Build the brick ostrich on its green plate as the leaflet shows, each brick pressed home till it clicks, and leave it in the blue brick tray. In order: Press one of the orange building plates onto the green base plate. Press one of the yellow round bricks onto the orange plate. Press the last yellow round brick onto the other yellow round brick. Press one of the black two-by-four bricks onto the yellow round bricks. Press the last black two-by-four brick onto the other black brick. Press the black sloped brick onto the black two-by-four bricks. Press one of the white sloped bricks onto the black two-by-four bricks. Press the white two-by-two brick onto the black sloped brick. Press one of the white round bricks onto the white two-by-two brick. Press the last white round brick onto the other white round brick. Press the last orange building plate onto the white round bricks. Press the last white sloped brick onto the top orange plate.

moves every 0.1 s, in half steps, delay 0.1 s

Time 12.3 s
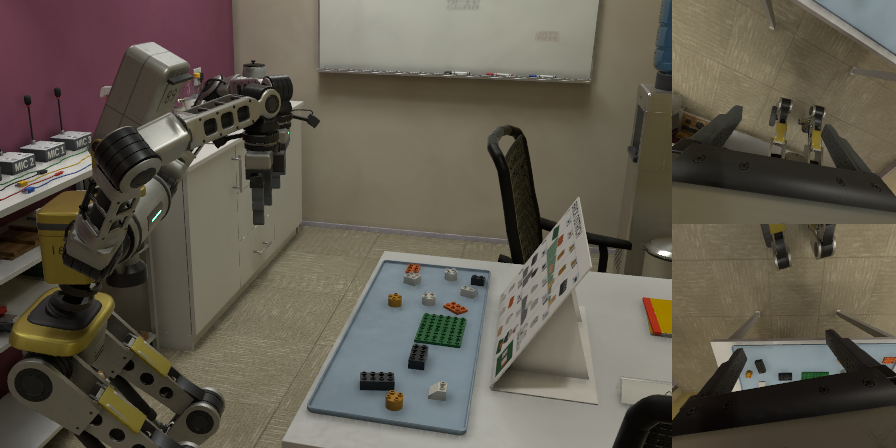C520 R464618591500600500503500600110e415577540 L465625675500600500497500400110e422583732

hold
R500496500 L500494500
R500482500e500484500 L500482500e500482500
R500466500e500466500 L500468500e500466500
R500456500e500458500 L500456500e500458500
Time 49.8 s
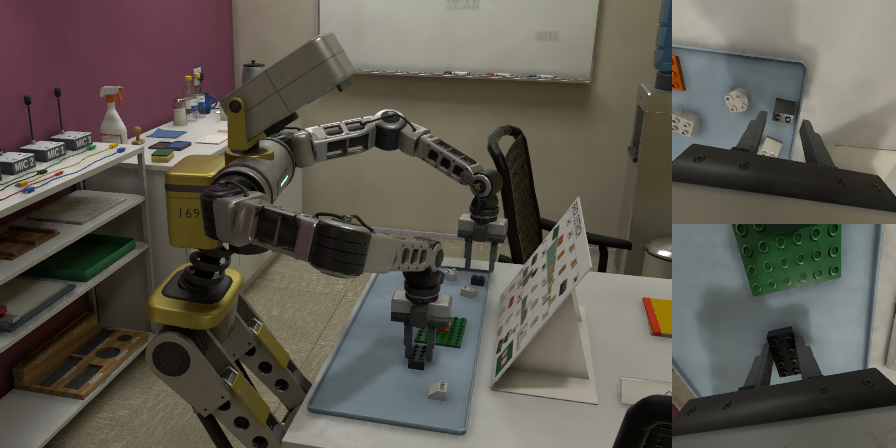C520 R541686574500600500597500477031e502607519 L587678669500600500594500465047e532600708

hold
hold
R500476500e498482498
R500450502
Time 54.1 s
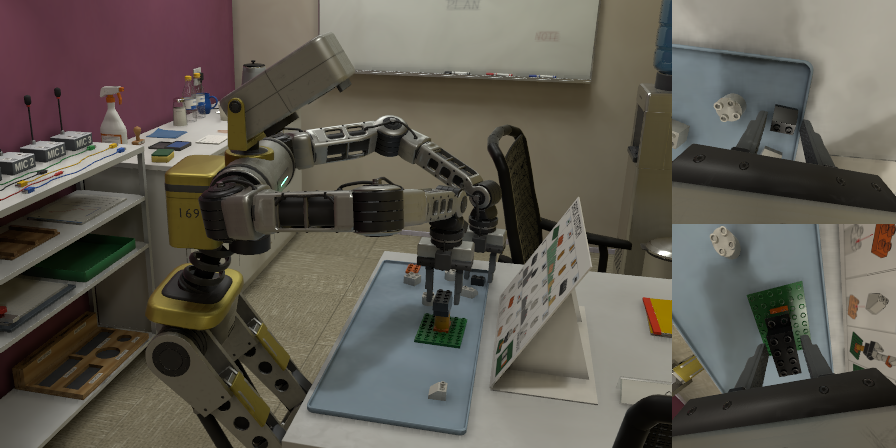C520 R556669602500600500596500473046e517599543 L587685669500600500594500465046e532604707

L500500500500500500467
hold
hold
hold
R500478500 L499478496
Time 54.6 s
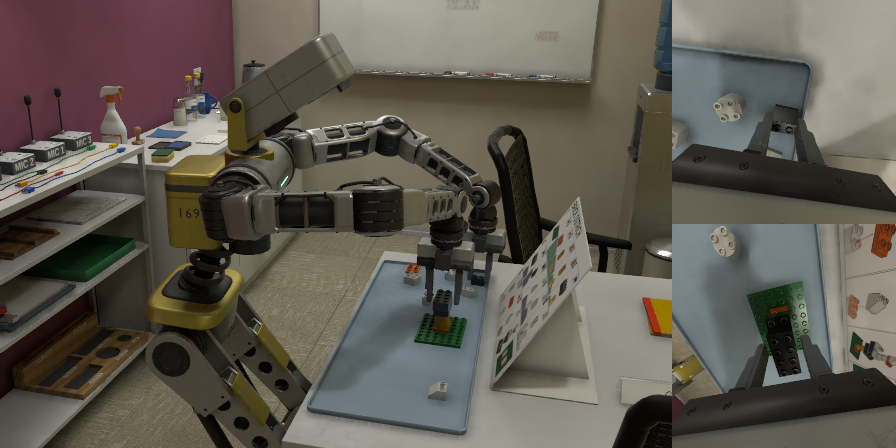C520 R556669602500600500596500473046e517599543 L587685669500600500594500465031e532604708

R499456496 L494454489e496468501
R497450476 L480444461500498500500
R494460448 L466450433500496500500
R491486424 L461458416500496500500
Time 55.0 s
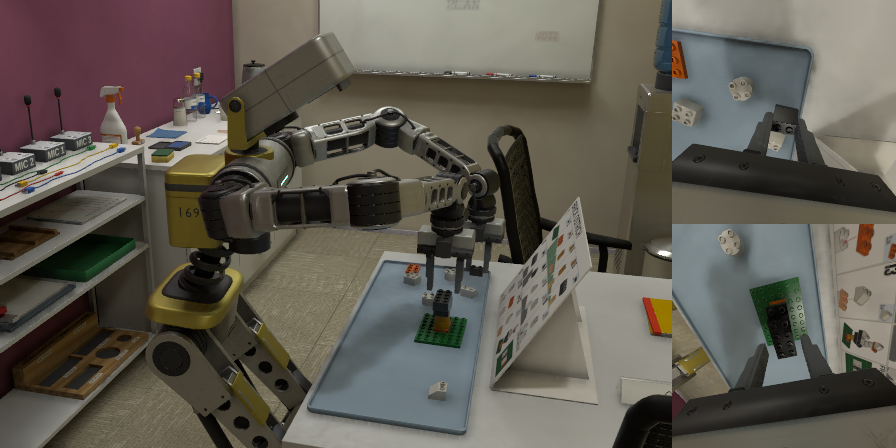C520 R555660599501600500596499473046e516596541 L584676663500600500594500466031e532598707

R488512411 L458464411500496502500
R489526404 L455470409500496502500
R487526405500504502500 L455470407500496500500e504472450
R489522415500526502500 L453470407498496500500e503472446
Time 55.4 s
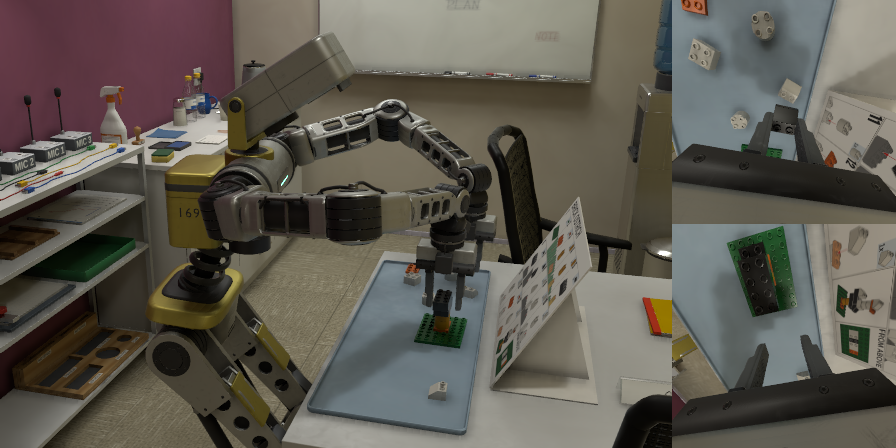C520 R553663579500600500596500473046e507597526 L574668643500600500595500469031e533592699

R491520424498552500500 L455470409498496500500
R492518438498564500500e467500468 L456472411500496500500
R493516446500568500500 L458476413500496500500
R494512450500570500500 L462488422
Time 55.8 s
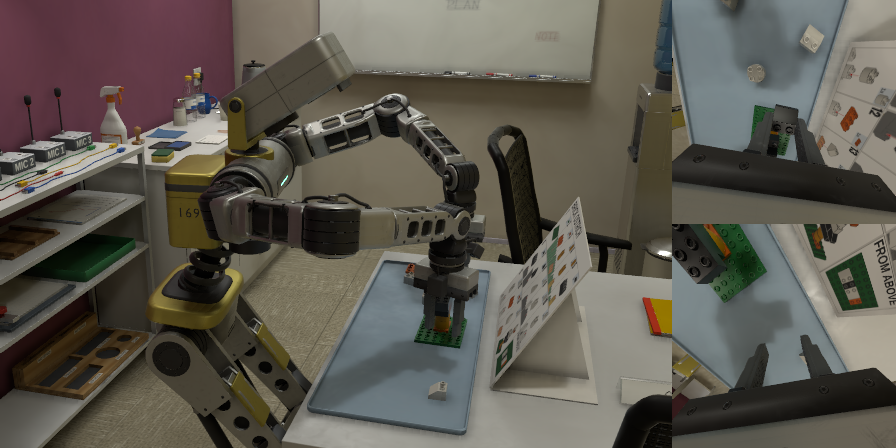C520 R550667563500600500579500438046e498599517 L564661623500600500596500472031e533587687

R494512452500572500500 L469504439
R495512454500570500500 L483516465
R495512454498570500500 L496524489
R495514454498568500500 L500520500
